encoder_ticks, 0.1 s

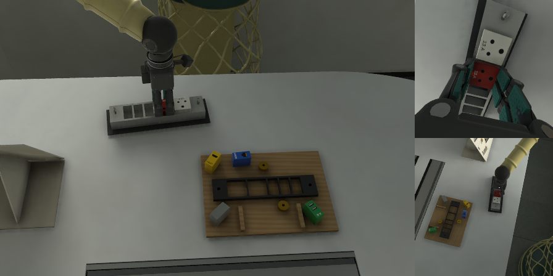R joints 135 58 36 121 102 68 -34, 617 -342 55, 0 -1 -100, 99 -12 1, 44. Torso joints 780. Base. Camera 1429 -487 969, -58 20 -79, 29 96 2
3582,2712,2458,3422,3209,2823,1667,44,780,0,0,2048

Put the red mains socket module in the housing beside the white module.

3582,2710,2457,3422,3211,2826,1667,68,779,0,0,2048
